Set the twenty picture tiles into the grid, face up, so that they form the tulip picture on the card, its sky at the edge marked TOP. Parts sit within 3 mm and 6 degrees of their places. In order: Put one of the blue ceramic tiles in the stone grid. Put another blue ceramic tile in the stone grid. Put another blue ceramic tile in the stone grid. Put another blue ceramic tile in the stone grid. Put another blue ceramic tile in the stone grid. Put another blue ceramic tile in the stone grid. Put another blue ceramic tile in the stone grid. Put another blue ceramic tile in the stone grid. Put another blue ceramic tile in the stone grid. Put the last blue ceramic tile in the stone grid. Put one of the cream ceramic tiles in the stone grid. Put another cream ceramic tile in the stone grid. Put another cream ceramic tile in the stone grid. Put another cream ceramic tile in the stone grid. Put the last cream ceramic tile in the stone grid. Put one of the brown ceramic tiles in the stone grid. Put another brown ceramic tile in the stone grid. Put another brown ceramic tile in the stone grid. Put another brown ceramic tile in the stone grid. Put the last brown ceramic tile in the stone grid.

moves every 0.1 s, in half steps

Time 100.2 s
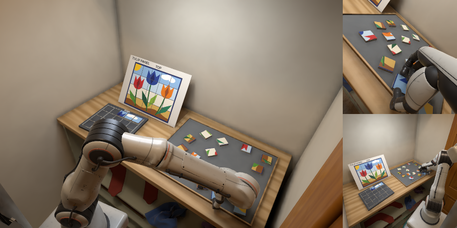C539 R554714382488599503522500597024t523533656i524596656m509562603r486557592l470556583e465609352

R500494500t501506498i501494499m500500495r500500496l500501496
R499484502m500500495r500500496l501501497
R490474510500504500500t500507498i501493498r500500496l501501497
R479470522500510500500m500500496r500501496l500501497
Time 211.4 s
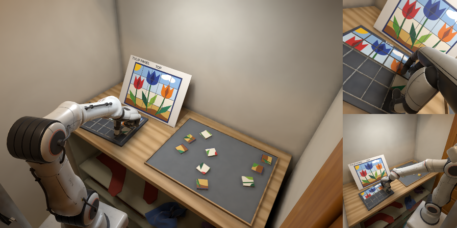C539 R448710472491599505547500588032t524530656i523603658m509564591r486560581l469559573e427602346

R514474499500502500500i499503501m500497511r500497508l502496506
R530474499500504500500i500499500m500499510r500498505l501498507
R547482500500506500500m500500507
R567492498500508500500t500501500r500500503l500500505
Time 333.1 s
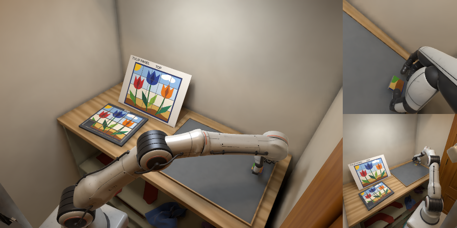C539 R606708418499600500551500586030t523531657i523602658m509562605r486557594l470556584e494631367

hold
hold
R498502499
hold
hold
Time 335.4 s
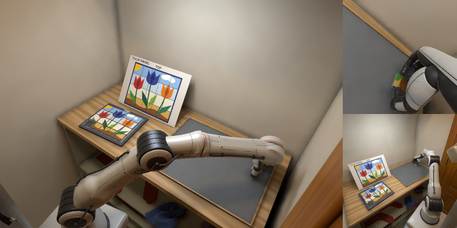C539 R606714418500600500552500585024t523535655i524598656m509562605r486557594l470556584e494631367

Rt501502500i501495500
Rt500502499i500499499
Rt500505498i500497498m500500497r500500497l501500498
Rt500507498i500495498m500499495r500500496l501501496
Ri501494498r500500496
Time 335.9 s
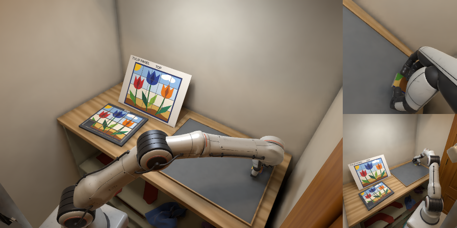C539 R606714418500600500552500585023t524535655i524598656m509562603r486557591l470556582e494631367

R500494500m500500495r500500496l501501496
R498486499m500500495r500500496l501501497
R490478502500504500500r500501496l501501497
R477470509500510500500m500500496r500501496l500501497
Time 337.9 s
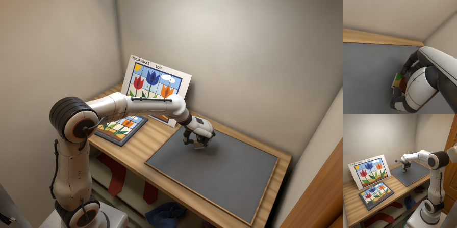C539 R539705448501600501599499514024t524535655i524598656m509563589r486560580l469560572e440603367

R439520527497524503500
R455520520499516502500
R474516512499510502500
R486512507
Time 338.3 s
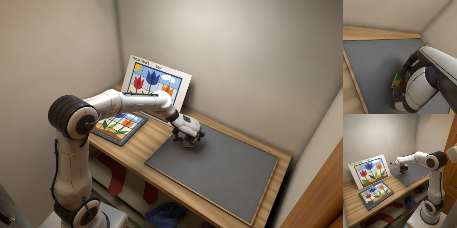C539 R529709452502600500600498501024t524535655i524598656m509563589r486560580l469560572e439603370

R495508503499502504500
hold
hold
R501508498
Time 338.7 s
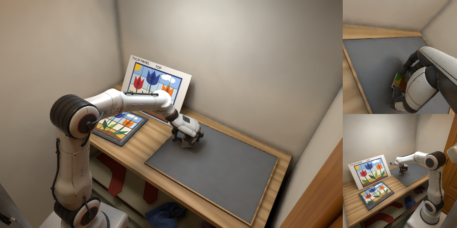C539 R528710453500600500600500499024t524535655i524598656m509563589r486560580l469560572e440604371

R501516498
R498520499
R498516499
R500510500
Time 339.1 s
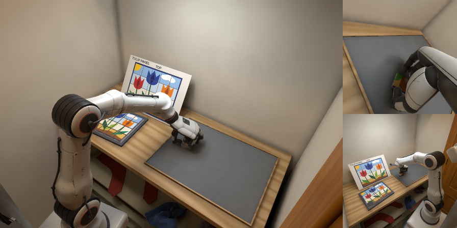C539 R528713453500600500600500499024t524535655i524598656m509563589r486560580l469560572e441604372

R500504500
hold
hold
Rt500503499i501497499
Rt500501500i500499500
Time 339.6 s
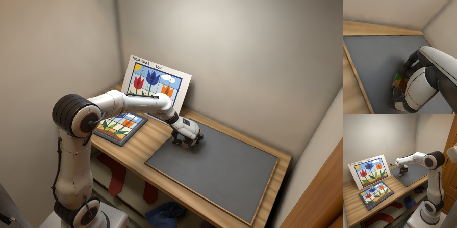C539 R528713453500600500600500499024t524535655i524598657m509563589r486560580l469560572e441604372

Rt500499500i500501500
Rt500498500i500502500
Rt500497500i500503500
Rt500497500m500499506r500500504l501498504
Rm500498510r500498505l500498504
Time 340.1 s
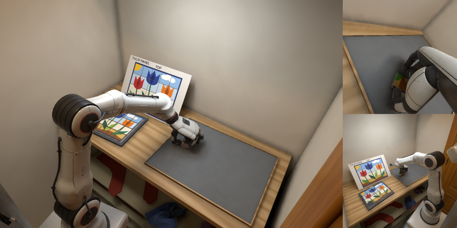C539 R528713453500600500600500499028t523533655i524601657m509563591r486560580l469559573e441604372

Rm500498510r500496506l501497508
Rm500500508r500498507l500499505
Rm500501506r500499506l500500505
Rr500500506l500500502
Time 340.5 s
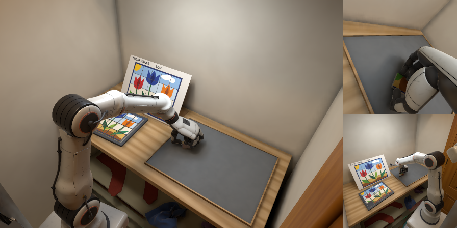C539 R528713453500600500600500499029t524532655i524601657m509562603r486557589l469557581e441604372

Rr500500503l501500502
Rm500500501r500500503l501500502
Rl501500502
Rl500499502
R500496500t499499502i499502502
R500488500
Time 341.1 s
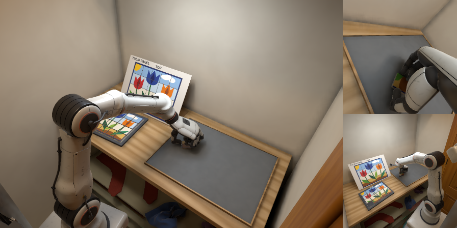C539 R528713453500600500600500499029t523532655i524601657m509562605r486557594l470556584e441604372

R498480499501496498500l501500500
R498474499501488498500
R500476497502480501500
R500490497502470501500
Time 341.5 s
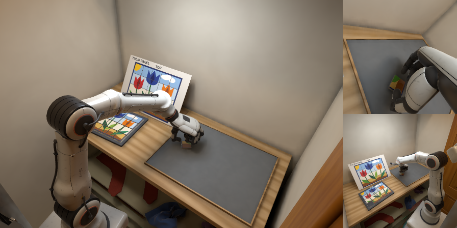C539 R527708453500600500600500507031t523531657i523603659m509562605r486557594l470556584e438603368

R500498497503460500500
R498502496504452501500
R499500494504454501500
R501500496504460501500
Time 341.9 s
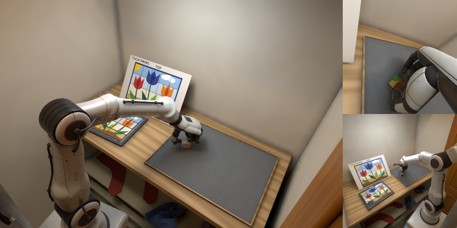C539 R527708452499600502592501540031t523531657i523603659m509562605r486557594l470556584e436602363

R500500497504464501500
R500502497504466501500
R501502496504468501500
R501502496503470503500
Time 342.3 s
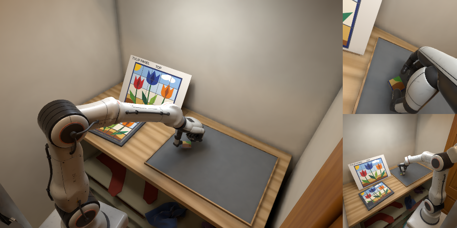C539 R527708452497600503578500563031t523531657i523603659m509562605r486557594l470556584e436602361

R500502497503468503500
R501502498505466504500
R501502498503464505500
R498502499502462504500
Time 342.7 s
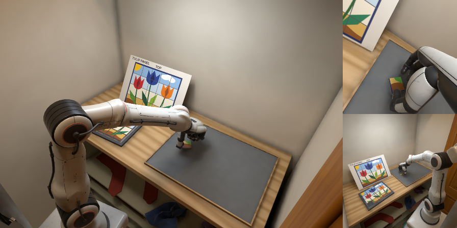C539 R527708451495600504562500578031t523531657i523603659m509562605r486557594l470556584e439602362

R498502499503458503500
R500502497503452505500
R500502497502450507500
R500504497502452507500
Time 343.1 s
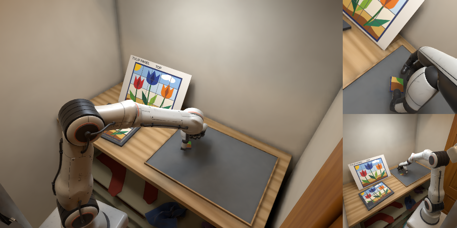C539 R527707451491600502527500596031t523531657i523603659m509562605r486557594l470556584e447604366

R500504500501462506500
R500504500501472506500
R498504499500482503500
R500504497500490503500
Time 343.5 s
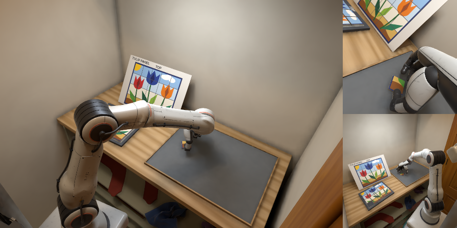C539 R527708451489599501506500600031t523531657i523603659m509562605r486557594l470556584e454606369

hold
hold
hold
R496514502500498500500
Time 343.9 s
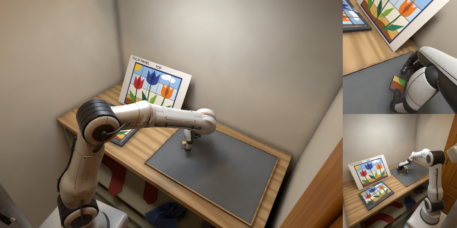C539 R526708451488599501503500600031t523531657i523603659m509562605r486557594l470556584e455607369

R492526504
R493528502
R497522500
R500516500
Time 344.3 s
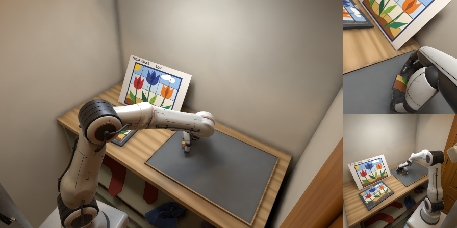C539 R525712451488599500502500600031t523531657i523603659m509562605r486557594l470556584e456607370

R498510499
R498506499
hold
hold
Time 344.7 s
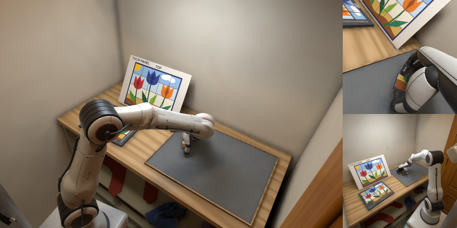C539 R525714451488599500502500600031t523531657i523603659m509562605r486557594l470556584e457608371

hold
Rt501505498i501495498
hold
hold
Rt500497500i501495499
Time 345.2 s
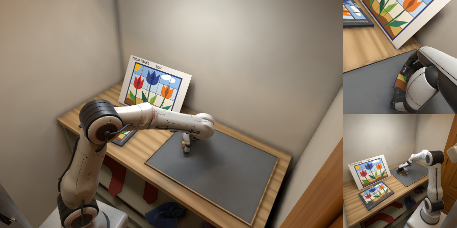C539 R525714451488599500502500600025t523534655i524598657m509562605r486557594l470556584e457608371

Rt499499501i500497499r500500499
Rt500502500i501496498m500500497r500501497l500500498
R500496500500498500500i500499499m500499495r500500496l500500496
R500488500t501506498i500496500r500500496
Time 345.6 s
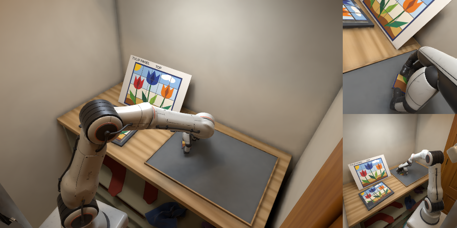C539 R525713451488599500501500600024t523534656i524596656m509562601r486557591l470556581e457608371

R492480501500500500500m500500495r500500496l501501496
R481474505500502500500i501495499m500500495r500500496l501501497
R461470509500504500500t501506498i501493498r500500496l501501497
R442472514500506500500t500507497i501492497m500500496r499501496l500501497
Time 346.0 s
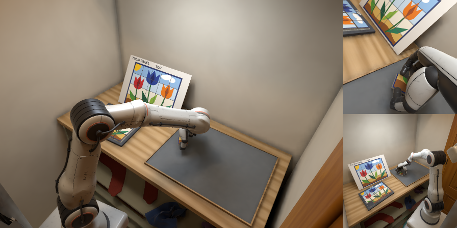C539 R519707453488599501503500600024t524534655i524596657m509561596r486557586l470557577e452606369

R422478522500508500500m500500496r499501496l500501497
R406486526500510500500
R400494526500510500500t501507498m500501497r500501497l500501497
R397500527500510500500
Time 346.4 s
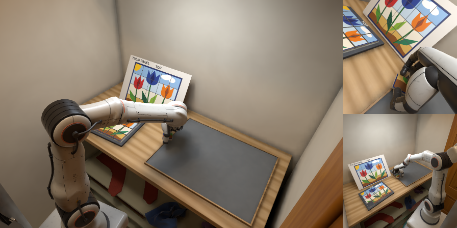C539 R502705458488599501510500600024t523534655i524596657m509562592r486558582l469558574e438602362

R397500527502512501500m500502498r500502498l500501498
R395500527502512501500
R395500527502510501500
R395502527502510501500t500508498m500500499r499502499
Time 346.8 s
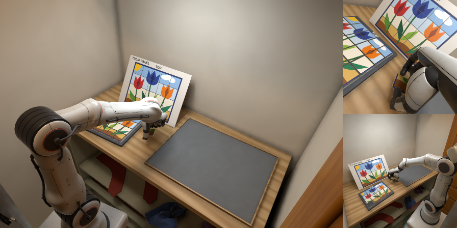C539 R476705464489599502520500598025t524534655i524596657m509564590r486560580l469559573e427601353

R396500528502510501500
R396500528500510503500
R399500525500510503500
R401500525502510501500
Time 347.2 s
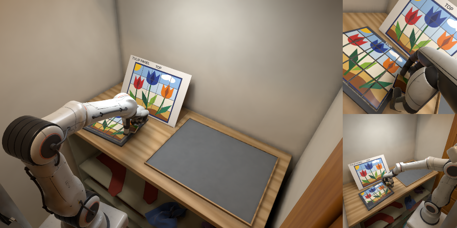C539 R456705470489599502527501596025t524534655i524596657m509564589r485561580l469559572e425602346

R406500526502510501500
R409500526502510504500
R410500524502510504500
R404502525500510503500
